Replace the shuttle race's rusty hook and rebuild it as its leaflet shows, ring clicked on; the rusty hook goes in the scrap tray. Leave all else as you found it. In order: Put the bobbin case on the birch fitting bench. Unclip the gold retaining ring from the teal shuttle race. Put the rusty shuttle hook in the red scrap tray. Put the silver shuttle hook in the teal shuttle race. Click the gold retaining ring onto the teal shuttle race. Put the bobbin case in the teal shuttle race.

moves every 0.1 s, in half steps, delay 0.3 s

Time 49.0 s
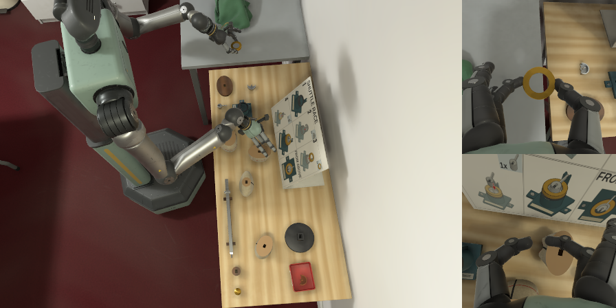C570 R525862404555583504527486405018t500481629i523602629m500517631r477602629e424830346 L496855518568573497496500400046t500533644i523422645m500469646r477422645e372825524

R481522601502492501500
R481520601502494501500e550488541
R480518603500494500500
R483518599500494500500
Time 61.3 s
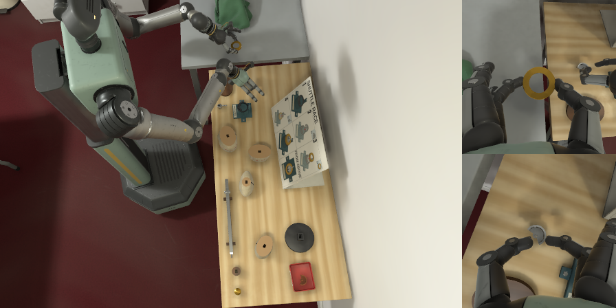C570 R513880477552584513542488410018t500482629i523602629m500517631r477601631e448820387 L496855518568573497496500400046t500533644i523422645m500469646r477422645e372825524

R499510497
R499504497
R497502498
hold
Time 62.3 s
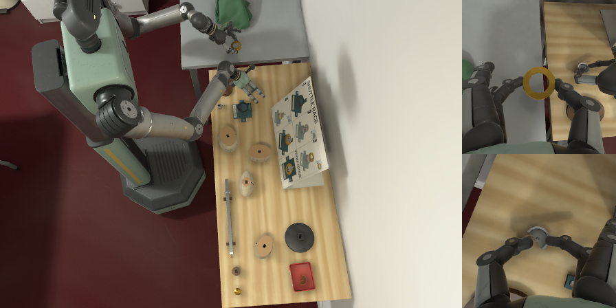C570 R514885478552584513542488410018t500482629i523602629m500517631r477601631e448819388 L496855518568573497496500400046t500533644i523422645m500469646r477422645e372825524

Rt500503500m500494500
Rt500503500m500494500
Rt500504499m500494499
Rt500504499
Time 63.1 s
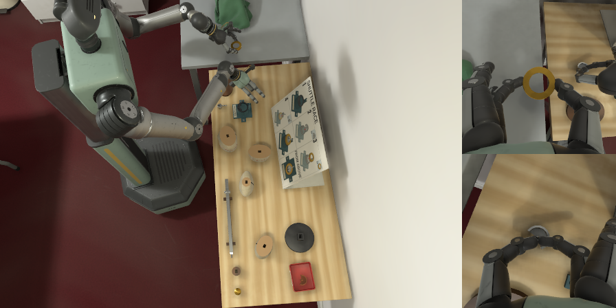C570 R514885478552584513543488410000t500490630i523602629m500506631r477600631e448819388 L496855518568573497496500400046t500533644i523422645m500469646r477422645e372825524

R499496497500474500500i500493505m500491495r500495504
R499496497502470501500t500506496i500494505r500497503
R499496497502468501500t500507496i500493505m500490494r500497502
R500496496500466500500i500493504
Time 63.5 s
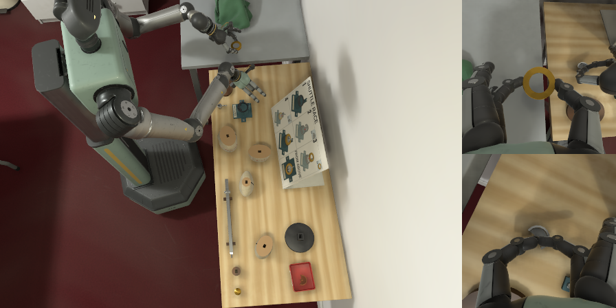C570 R514885478550584519552487416000t500489629i523597634m500506631r477594636e448820385 L496855518568573497496500400046t500533644i523422645m500469646r477422645e372825524

R499498497500464500500i500495503r500496502e513494482
R499498497500464500500i500495503r500496503
R502498497500466500500i500493504r500495503
R501498498502466501500
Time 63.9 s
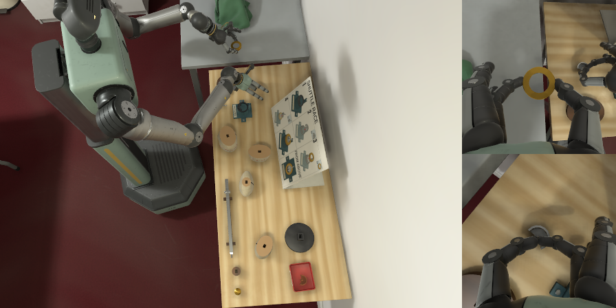C570 R514884478544584531571488431000t500489630i523589640m500506631r477590639e449820380 L496855518568573497496500400046t500533644i523422645m500469646r477422645e372825524

R500498496502466501500r500499500
R500498496500466500500i500497501r500499500
R499498497500466500500r500498501
R501498498500464500500i500498501r500496502
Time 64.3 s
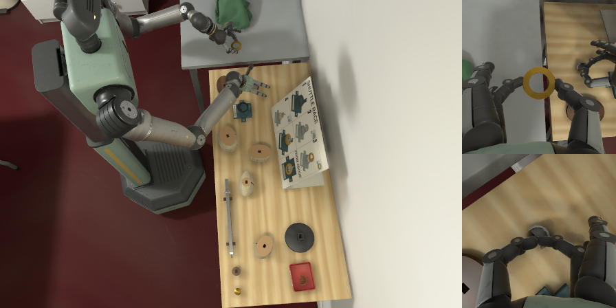C570 R514884478535584542587488452000t500489630i523582643m500506631r477585642e452818378 L496855518568573497496500400046t500533644i523422645m500469646r477422645e372825524

R501500498499466502500t500507495i500498501r500496502
R499498497499474502500
R498498499500480500500
R499498497500486500500r500498501
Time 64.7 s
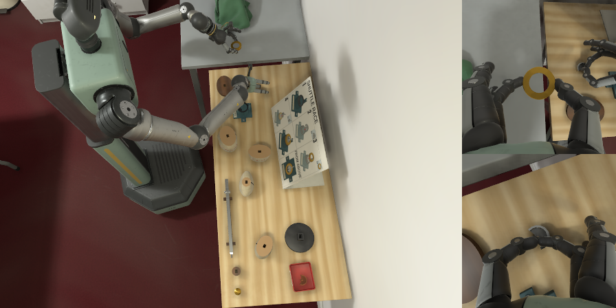C570 R514884478524584548596487474000t500489630i523580644m500506631r477583643e455816378 L496855518568573497496500400046t500533644i523422645m500469646r477422645e372825524

R499498497500492500500
hold
hold
Rt500505496m500492495r500499500
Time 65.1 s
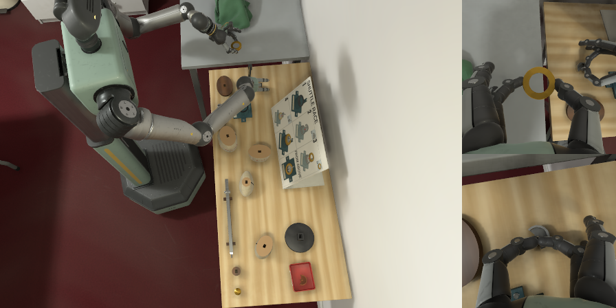C570 R514885478515584551599488490000t500489629i523578645m500506631r477580644e459812380 L496855518568573497496500400046t500533644i523422645m500469646r477422645e372825524

Rt500502499m500497499
Rt500499500m500501500r500501500
hold
Rt500498500
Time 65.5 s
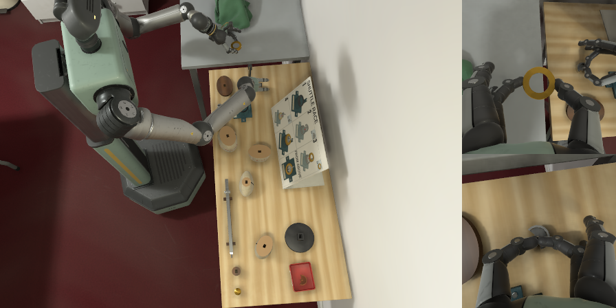C570 R514885478515584551599488491000t500489629i523578645m500506631r477579645e459812380 L496855518568573497496500400046t500533644i523422645m500469646r477422645e372825524

Rt500497500i500507497m500504500r500506497
Rt500494500i500514492m500508500r500511493
Ri500515491r500512493
Rt500497500i500512492r500512492
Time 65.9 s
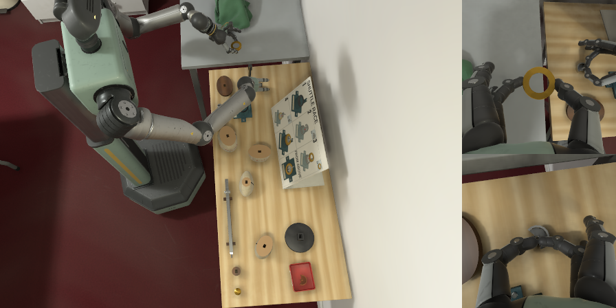C570 R514885478515584551599488491001t500488629i523579645m500507631r477580645e459812380 L496855518568573497496500400046t500533644i523422645m500469646r477422645e372825524

Ri500512491r500511492
Ri500509493r500509493
R497492498e507494500
R497486498500502500500i500503497
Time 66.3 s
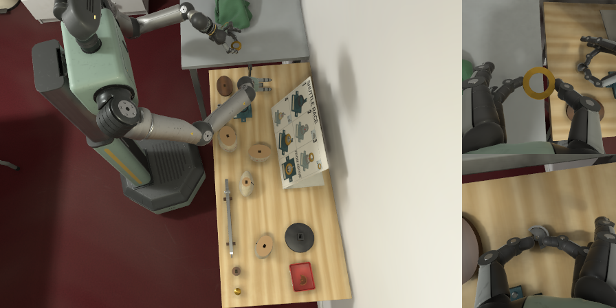C570 R514885478515584551599488491013t500483629i523594636m500514631r477595636e459812380 L496855518568573497496500400046t500533644i523422645m500469646r477422645e372825524

R498484499500508500500r500503497
R497486498502514501500r500503497
R497486498502516501500r500503497
R498488496500514500500r500504496
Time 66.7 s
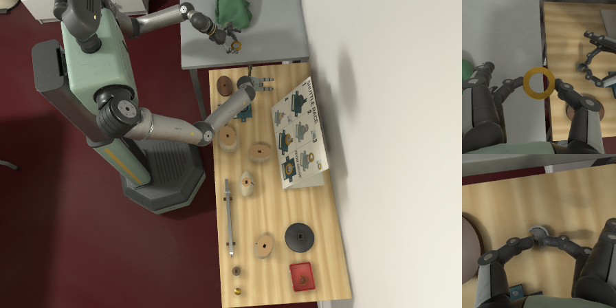C570 R514883478516584551599488489013t500483629i523602630m500514631r477600632e459812379 L496855518568573497496500400046t500533644i523422645m500469646r477422645e372825524

R498492499500512500500
R498494499501508498500r500503497
hold
hold
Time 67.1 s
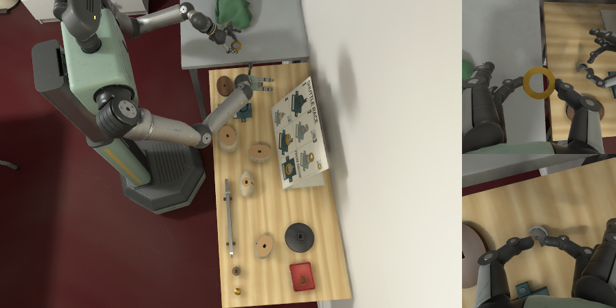C570 R514881478521584549597488479013t500483629i523602629m500514631r477600632e457814378 L496855518568573497496500400046t500533644i523422645m500469646r477422645e372825524

R499498497r500503498
hold
Rt500499500m500502500r500503497
R497498498500504500500t500496500m500505500
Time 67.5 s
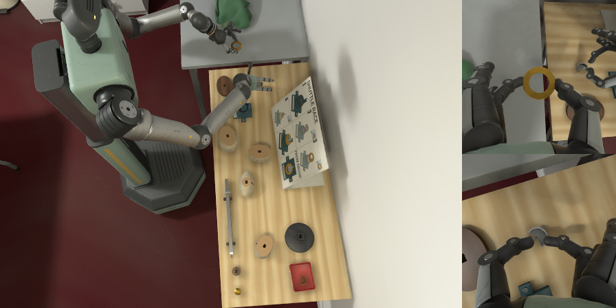C570 R514880479523584549596488476013t500483629i523602629m500514631r477599632e457815377 L496855518568573497496500400046t500533644i523422645m500469646r477422645e372825524

R497498498500510500500t500492500m500508500
R497498498500516500500t500489501m500510500
R497496498503524499500t500488501m500512500
R495494497503530499500t500489500m500510500
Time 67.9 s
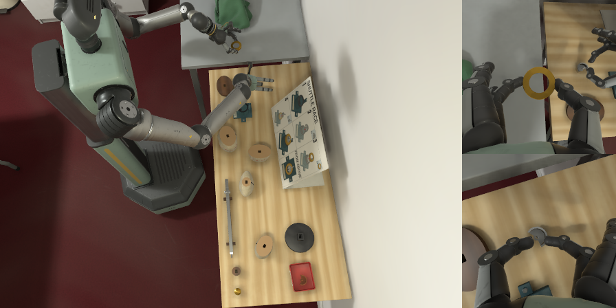C570 R514880478524584549596488474018t500481629i523602629m500517631r477602629e456815377 L496855518568573497496500400046t500533644i523422645m500469646r477422645e372825524

R493496496503534499500
R494496499504536498500
R494498499503538499500t500498499e488508504
R494496499503538499500
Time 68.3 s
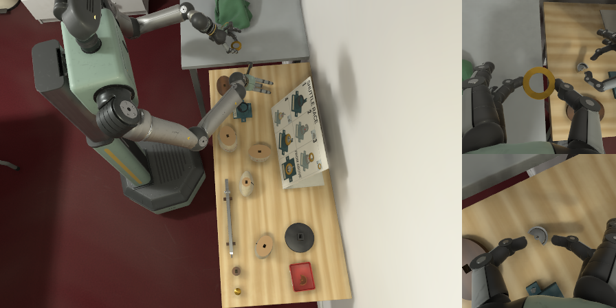C570 R514880478533584544589488456042t500470630i523602629m500529631r477603629e452819376 L496855518568573497496500400046t500533644i523422645m500469646r477422645e372825524

R494494499504536498500
R494496499503536499500
R497496498501536498500
R495496497501534498500
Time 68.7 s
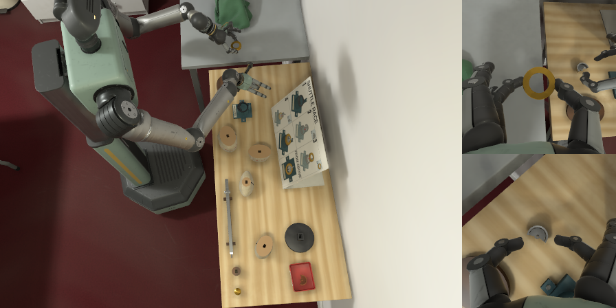C570 R513879478544583535573489433047t500467629i523602629m500531631r477603629e449821377 L496855518568573497496500400046t500533644i523422645m500469646r477422645e372825524

R497496498503530499500
R497496498503524499500
R498496496501516498500
R497498498499510497500
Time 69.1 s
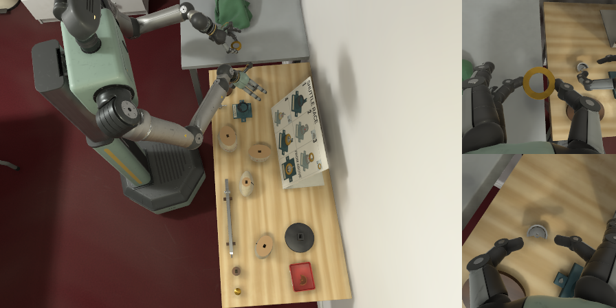C570 R513879477551582524556490417047t500467628i523602629m500531631r477603629e448821380 L496855518568573497496500400046t500533644i523422645m500469646r477422645e372825524

R498498499
R498498499500502500500
hold
hold
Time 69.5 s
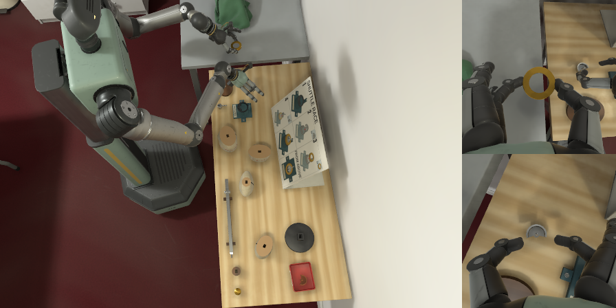C570 R512879477555582518543490410047t500467628i523602629m500531631r477603629e448820383 L496855518568573497496500400046t500533644i523422645m500469646r477422645e372825524

hold
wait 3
R504506500500496500500
R510516503500492500500
R510524503500492500500
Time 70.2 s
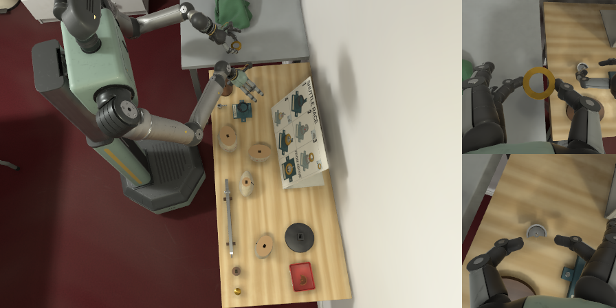C570 R512879477555582517543490410047t500467628i523602629m500531631r477603629e448820383 L496855518568573497496500400046t500533644i523422645m500469646r477422645e372825524

R509528505500492500500
R506524501e506494506
R501514498503498499500
R498506496
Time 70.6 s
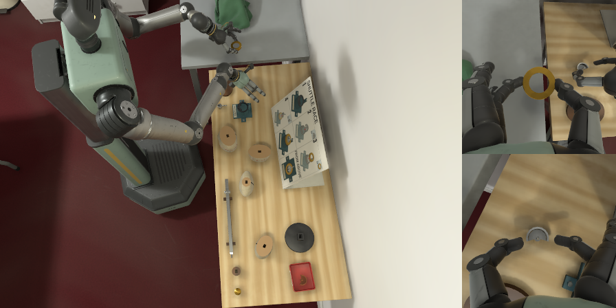C570 R514884479554582520548490413047t500467628i523602629m500531631r477603629e448820385 L496855518568573497496500400046t500533644i523422645m500469646r477422645e372825524

R498504496
hold
hold
hold
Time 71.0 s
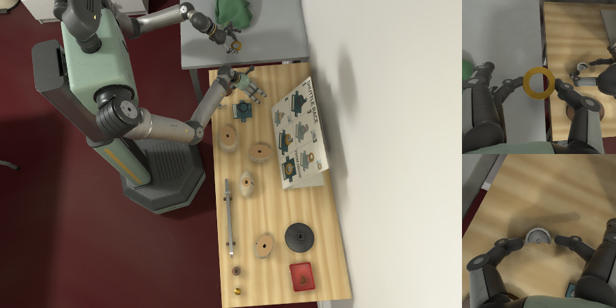C570 R515886479554581521549491413047t500467628i523602629m500531631r477603629e449820385 L496855518568573497496500400046t500533644i523422645m500469646r477422645e372826524

Rt500501500
Rt500504500m500496499
hold
Rt500505500m500495499
Rt500506500m500495500
Rm500495500
Rm500495500
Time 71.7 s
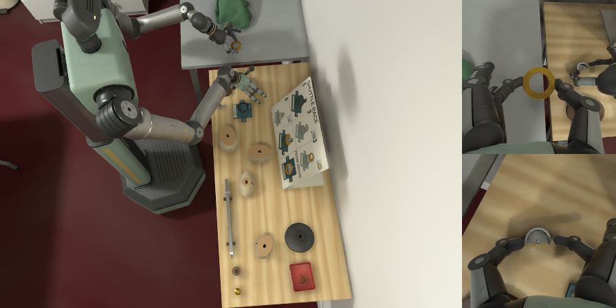C570 R515887479554582521549491413041t500470629i523602629m500528630r477603629e449820385 L496855518568573497496500400046t500533644i523422645m500469646r477422645e372826524

Rt500500499i500499501m500497499r500499501
Rt500503498i500496503m500492496r500495504
Rt500506497i500494505m500487494r500494505
R498498499i500494505r500494505
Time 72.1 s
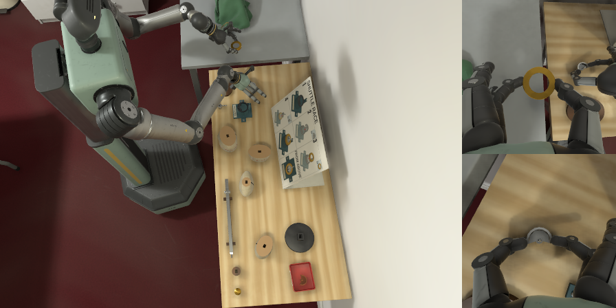C570 R515886479554581521549491413035t500473629i523602629m500526631r477603629e449820385 L496855518568573497496500400046t500533644i523422645m500469646r477422645e372826524

R498494499t500508497i500494505m500486494r500494505
R498488499i500494505r500494505
R499472497i500493505r500493505
R499456497i500493504r500493504
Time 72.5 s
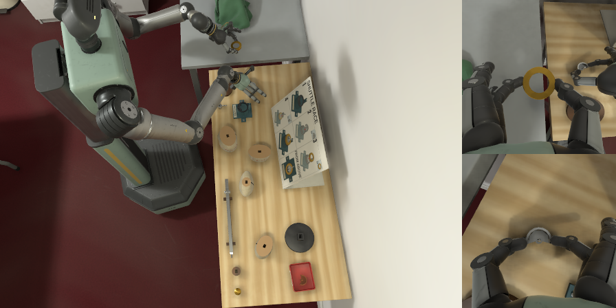C570 R515886479554582521549491413035t500472629i523596634m500525631r477596635e449820385 L496855518568573497496500400046t500533644i523422645m500469646r477422645e372826524

R498438499i500493504r500493504
R498424499i500493504r500493504
R498414499i500493504r500493504
R498416496i500493504r500493503
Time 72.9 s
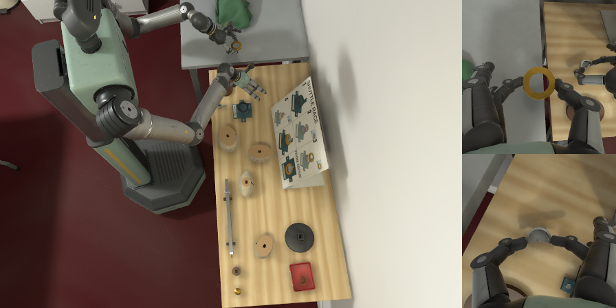C570 R515878479554582521549491413035t500472629i523588640m500525631r477587640e449820383 L496855518568573497496500400046t500533644i523422645m500469646r477422645e372826524

R498428499
R498450499i500496502r500496502e507492509
R498470499
R499480497
